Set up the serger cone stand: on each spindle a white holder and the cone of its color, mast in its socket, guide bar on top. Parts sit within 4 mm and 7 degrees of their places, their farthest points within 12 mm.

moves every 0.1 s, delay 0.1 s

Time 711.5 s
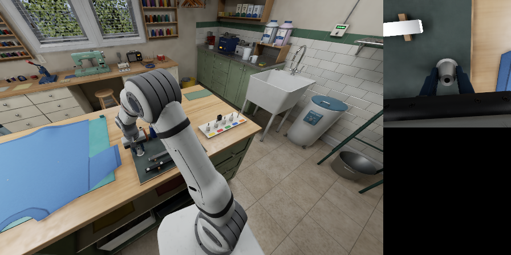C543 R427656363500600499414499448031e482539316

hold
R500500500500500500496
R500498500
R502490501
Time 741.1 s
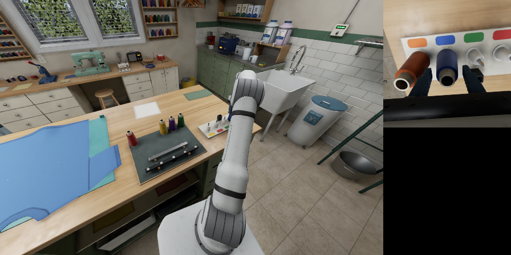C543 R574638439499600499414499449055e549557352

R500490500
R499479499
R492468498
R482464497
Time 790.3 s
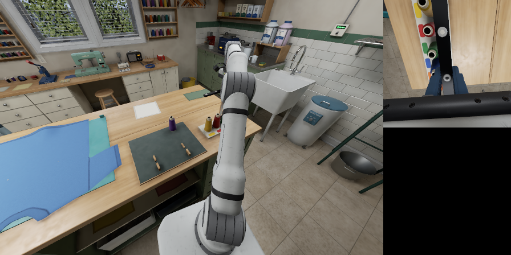C543 R553601440499600500449500586018e538550349

R500501500500500500540
R500501500500500500540
R500501500500500500540
R500500500500500500536
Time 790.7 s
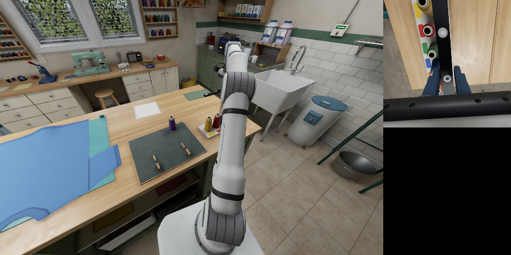C543 R553601440499600500449500586029e538550349

hold
hold
hold
hold
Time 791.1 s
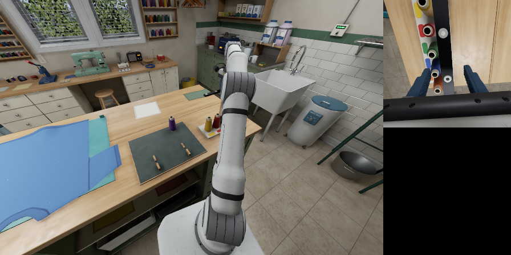C543 R553601440499600500449500586060e538550349

R500498499
R500490500
R501481499
R501472492
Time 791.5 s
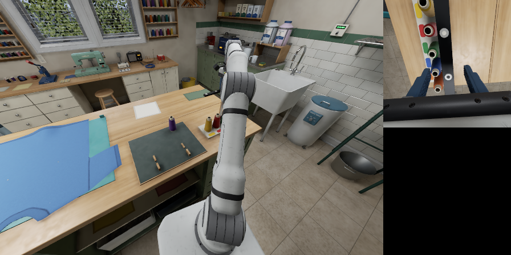C543 R553598440499600500449500586060e538550349

R502467483
R503471467
R505481454
R506488448
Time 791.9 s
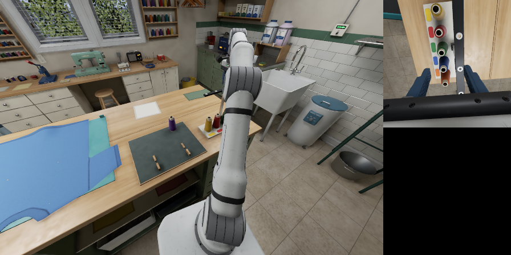C543 R554587430499600500449500586060e538545342

R505492451
R504496463
R502497475
R501498488
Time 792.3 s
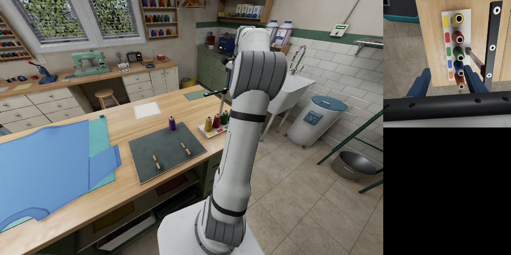C543 R556584412499600500449499586060e537531323

R501499496
hold
R500500500
hold
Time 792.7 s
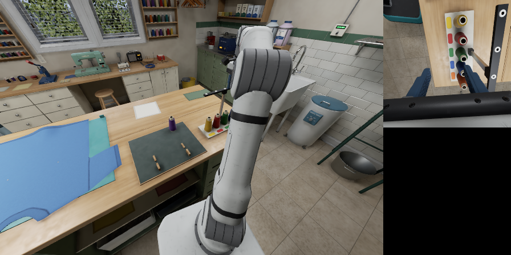C543 R556584410499600500449500586060e536530319

hold
hold
hold
hold
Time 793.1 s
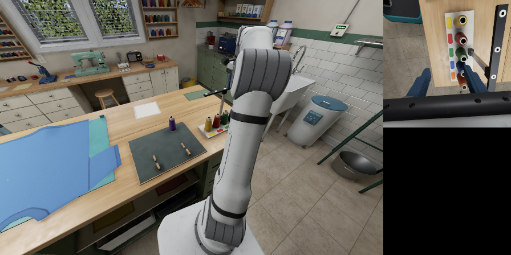C543 R556584410499600500449500586060e536530319

hold
hold
hold
hold
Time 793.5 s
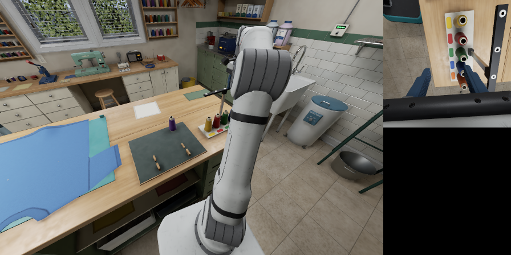C543 R556584410499600500449500586060e536530319

hold
hold
hold
hold
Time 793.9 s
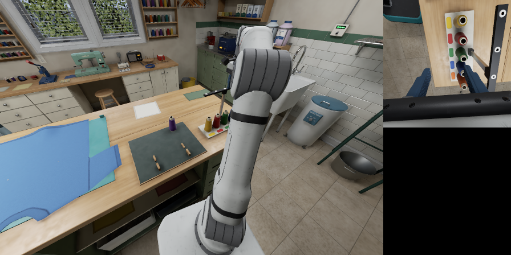C543 R556584410499600500449500586060e536530319

done
